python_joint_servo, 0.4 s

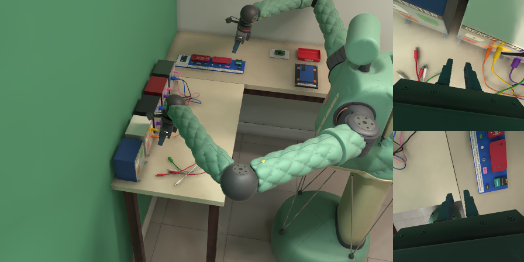R joints 128 81 -116 131 -90 85 -129, 590 -423 201, 26 0 -96, -2 -100 0, 23. L joints 99 44 -101 104 -102 76 -113, 842 190 96, 30 3 -95, 9 -100 0, 26. Torso joints 547. Base. Camera 492 1459 1366, 11 -72 -68, -99 -16 1
right.servo_j([2.237, 1.414, -2.029, 2.285, -1.575, 1.481, -2.260])
right.gripper.move(0.023)
left.servo_j([1.728, 0.767, -1.771, 1.809, -1.775, 1.320, -1.968])
left.gripper.move(0.026)
torso.move(0.547)
base.move(0.000, 0.000, 0.000)

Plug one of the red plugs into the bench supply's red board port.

right.servo_j([2.233, 1.415, -2.032, 2.285, -1.578, 1.478, -2.261])
left.servo_j([1.720, 0.917, -1.804, 1.875, -1.842, 1.291, -1.961])
torso.move(0.549)
